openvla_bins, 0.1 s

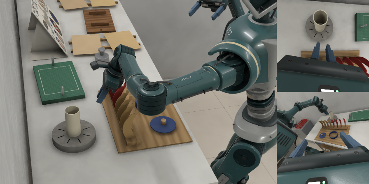R 274 -331 1903, -60 68 -41, -72 -25 65, 110. L -144 22 1675, -45 74 49, -4 -57 82, 20. Base. Camera 1161, 3 -82 -57

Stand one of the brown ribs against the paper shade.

128 128 128 128 128 128 255 147 122 133 128 121 124 47 128 128 128
